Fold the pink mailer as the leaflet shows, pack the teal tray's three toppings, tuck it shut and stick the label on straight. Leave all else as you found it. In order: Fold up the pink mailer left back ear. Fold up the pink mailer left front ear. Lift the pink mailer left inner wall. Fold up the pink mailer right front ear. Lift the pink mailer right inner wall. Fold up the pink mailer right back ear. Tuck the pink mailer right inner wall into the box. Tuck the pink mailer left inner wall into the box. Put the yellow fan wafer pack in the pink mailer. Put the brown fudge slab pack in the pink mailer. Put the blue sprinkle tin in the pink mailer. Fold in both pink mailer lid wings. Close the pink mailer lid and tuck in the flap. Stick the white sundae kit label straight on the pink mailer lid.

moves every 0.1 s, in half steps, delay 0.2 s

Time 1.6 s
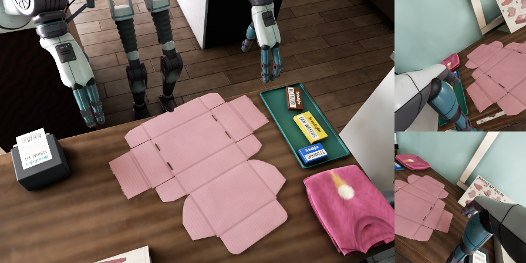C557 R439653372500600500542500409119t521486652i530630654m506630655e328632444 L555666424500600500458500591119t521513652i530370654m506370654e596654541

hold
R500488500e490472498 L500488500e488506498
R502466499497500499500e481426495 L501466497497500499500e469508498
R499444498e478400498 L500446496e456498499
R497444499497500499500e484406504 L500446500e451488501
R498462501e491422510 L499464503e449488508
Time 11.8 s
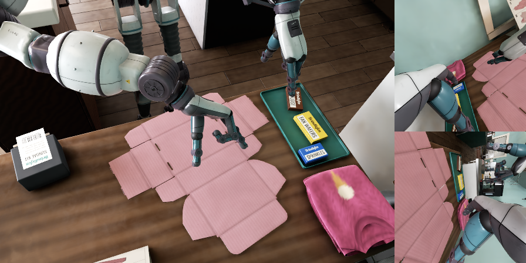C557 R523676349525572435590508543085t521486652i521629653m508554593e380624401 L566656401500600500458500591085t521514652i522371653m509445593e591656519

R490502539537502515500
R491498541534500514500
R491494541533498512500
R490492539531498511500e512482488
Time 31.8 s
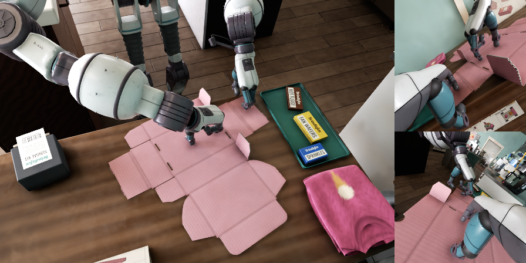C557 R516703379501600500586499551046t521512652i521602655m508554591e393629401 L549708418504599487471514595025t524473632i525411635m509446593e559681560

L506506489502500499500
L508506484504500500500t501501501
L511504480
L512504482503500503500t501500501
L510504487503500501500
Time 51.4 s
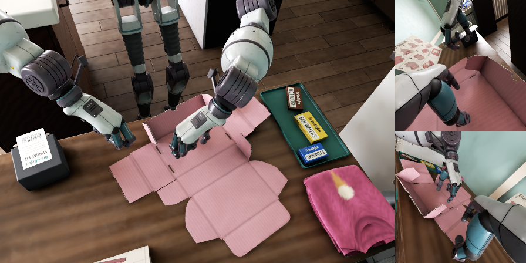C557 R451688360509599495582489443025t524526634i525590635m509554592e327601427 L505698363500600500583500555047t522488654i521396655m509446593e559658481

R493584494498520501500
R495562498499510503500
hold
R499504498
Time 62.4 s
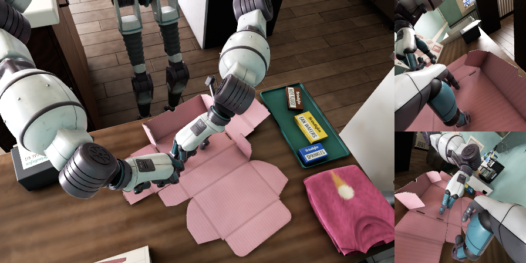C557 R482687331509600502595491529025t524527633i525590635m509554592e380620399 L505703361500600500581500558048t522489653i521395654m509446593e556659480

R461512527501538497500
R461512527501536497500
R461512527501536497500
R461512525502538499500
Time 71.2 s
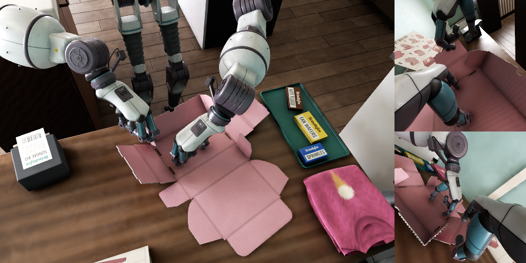C557 R463683362507597476579480442025t524527633i525590635m508555593e331618430 L505703360500600499581500559047t523488653i521396655m509446593e556659480

R475454465518466501500 Li503504500
R485454463516464502500
R496460460514464503500
R513470458512462502500 Li503504501
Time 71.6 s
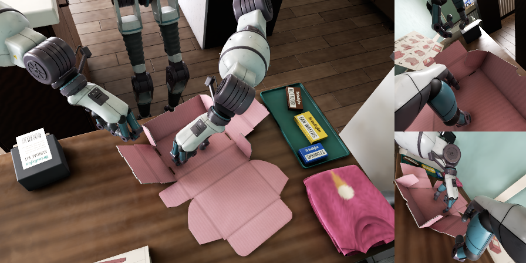C557 R456673357510599488591486460025t524527633i525590635m508555593e329605426 L505703360500600499581500559047t523488653i521396655m509446593e556659479

R526482454509460501500
R543494452505460502500e575528445 Li503503501
R555502449503462501500
R562508446503462501500
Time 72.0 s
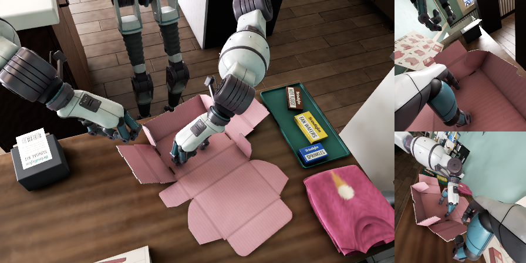C557 R459666349511599497598489486025t524527633i525590635m508555593e340609417 L505703360500600499581500559047t523489653i521396655m509446593e556659480

R563510448501462502500
R563510448501462502500
R562512446501462502500
R562516446501462502500 Li502503501
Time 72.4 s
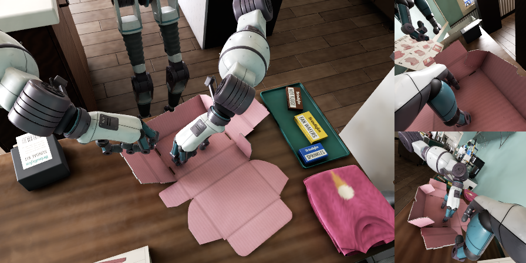C557 R471667339511599501598489515025t524527633i525590635m508555593e362616405 L505703360500600499581500559047t523489653i522396655m509446593e556659480

R561526449499464503500e624496455
R553554456499470503500e618500466
R541584463499478503500e607512481
R525608477e579526497
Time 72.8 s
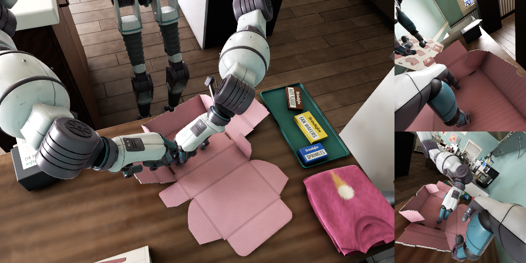C557 R484670329511599504590489541025t524527633i525590635m508555593e388617396 L505703360500600499581500559047t523488653i521396655m509446593e556659480

R510616487499498503500e552534506 Lt500492500i502503500
R501620491e541538511
R500608494e537534511
R500564494e520520507
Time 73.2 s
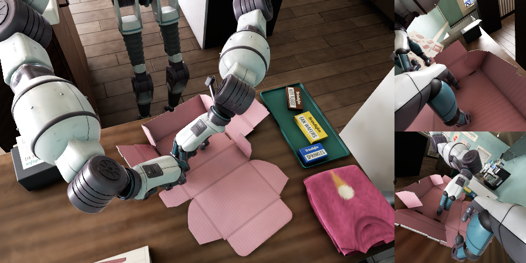C557 R489691326510599506587489548025t524527633i525590635m508555593e403623396 L505703360500600499581500559047t523488653i521396655m509446593e556659480

R500522494e503506501
hold
Li503502501
R500508496
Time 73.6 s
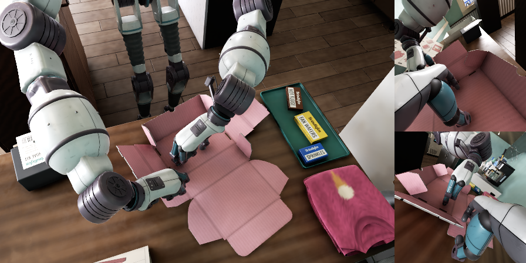C557 R489702326509599505587489548025t524527633i525590635m508555593e406625397 L505703360500600500581500559047t523488653i521396654m509446593e556659480

hold
R500510496
hold
R500508494
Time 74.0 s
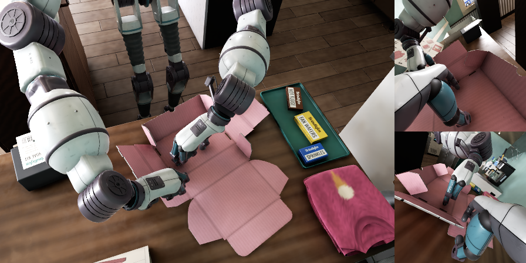C557 R489702326509599504587490548025t524527633i525590635m508555593e406625397 L505703360500600499581500559047t523488653i522396654m509446593e556659480

hold
Li502502501
hold
L499532503502500499500
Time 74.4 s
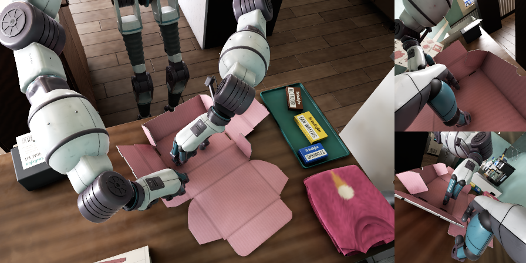C557 R489702326509599504587490548025t524527633i525590635m508555593e406626397 L505703360500600499581500559047t523488653i521396655m509446593e556659480

L498508501502498499500
L501494517502498499500
L503484544500498500500t500496500
L507484573t498504500i499500499
L506498593t498507500i498499499
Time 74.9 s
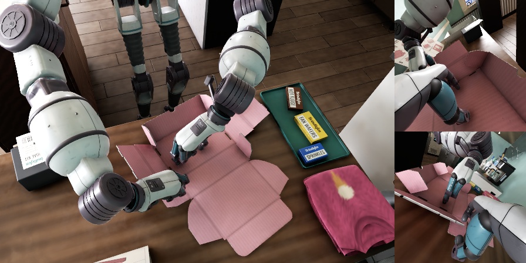C557 R489703325509599505587490548025t524527633i525590635m508555593e405626397 L505702362500600500580500561039t523481653i523397655m509446593e559661484

R500524504502498499500 L507516579i498498499
R499544498504496494500 L504528552
R501550497 L500538526i500499500
R500540500 L498542510
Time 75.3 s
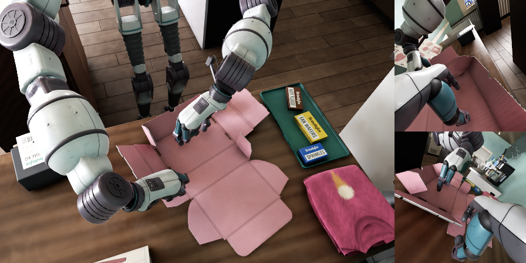C557 R489703325510599505587489548025t524527633i525590635m508555593e409626397 L507701379500600498579501561046t521487653i521396654m509446593e565666497

R501522502 L500532504
hold
hold
hold
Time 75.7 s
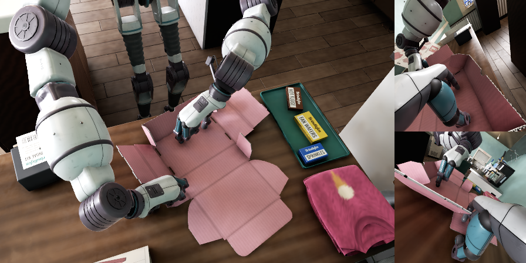C557 R489709325512599506586486549025t524527633i525590635m508555593e413627398 L506703380501600499579500561047t521489653i521396654m509446593e564666498

R505510502 L501534502503500501500
R511510506501500502500t501499501 L501538502502500499500
R516508508500500504500 Li501500501
R516508508t501499502 Lt501499500
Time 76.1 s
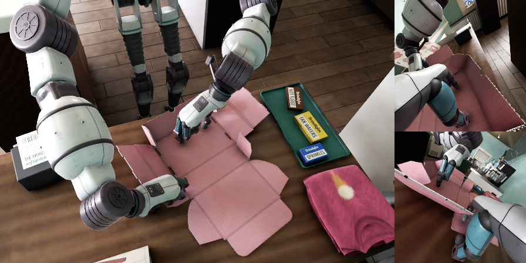C557 R489709326512599506586487549025t524527632i525590635m508555593e413627398 L506703380500600500579500561047t520489653i521396654m509446593e564666498

R510506502499500503500 Li502500501
R504506498500500500500 L501538502504502498500t502499501
hold
L502538504
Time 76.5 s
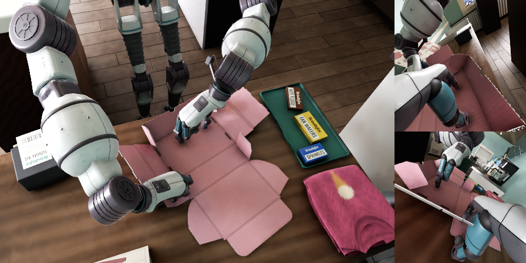C557 R492709327508600504586490549026t524526634i525590635m508555593e412628398 L506703380500600499579500561047t520489653i521396654m509446593e564666498

hold
R504508500
R507508501 Lt502499500i502500501
Rt500501500
hold
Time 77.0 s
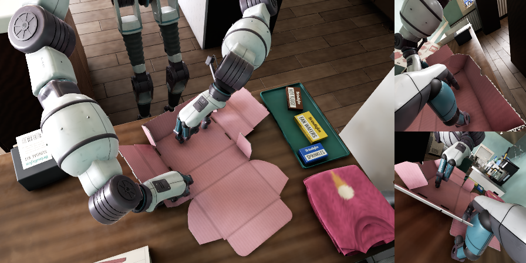C557 R492709328509600505587490549026t524526634i525590635m508555593e411628398 L506703380501600500579500561047t521489653i521396654m509446593e564666497

hold
R509508501
Li502499500
Lt503498500i503499500
Rt501503499 Lt502498501
hold
Lt502498501
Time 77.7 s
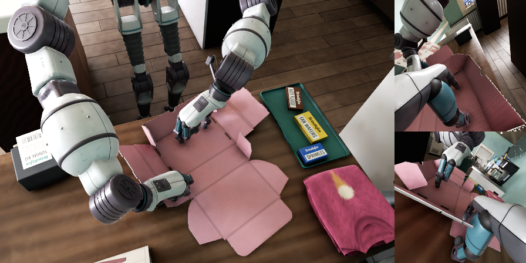C557 R492709328509600505587490549027t524525634i525590635m508555593e411628398 L506703380500600499579500561047t521489653i521396654m509446593e564666498

hold
R509502501505500491500t500504499
R509494501510500483500 Li502500501
R507486501514500477500
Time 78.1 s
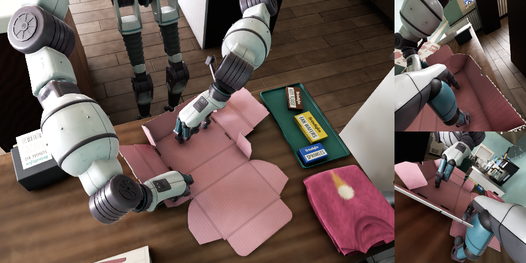C557 R492709328509599505586490549027t524525634i525590635m508555593e411628398 L506703380501600500579500561047t522488654i522396654m509446593e564666497

R510478502515500474500
R513470505513500475500t501505498 Lt501497500
R516466508512500478500t501506498
R519464509511500485500 Lt498496499i501498501
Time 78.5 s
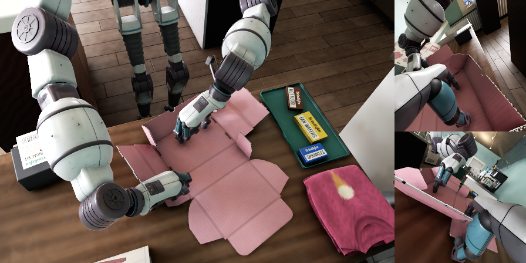C557 R493704328526596514583471547027t523525634i525590635m508555593e413629399 L506703380500600500579500561048t523490654i522397655m509446593e564666498

R525468513507500491500e485502500 Lt498495499i501497501
R537476521503500497500t502505499e475504502
R544486527500500504500 Lt497494500
R551500533496500510500
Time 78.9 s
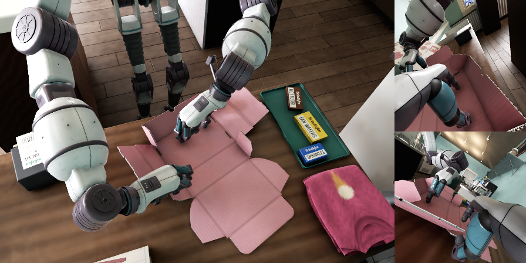C557 R496695331534592519580461546024t524528632i525590635m508555593e410629399 L507703380500600499579501561048t524490653i522397655m509446593e565666498

R553514534493500514500t501500502 Li501497500
R553524534493500514500t500496503 Lt497494500
R552532532493500514500t500493505
R554530530494500511500t500495504 Lt497495500
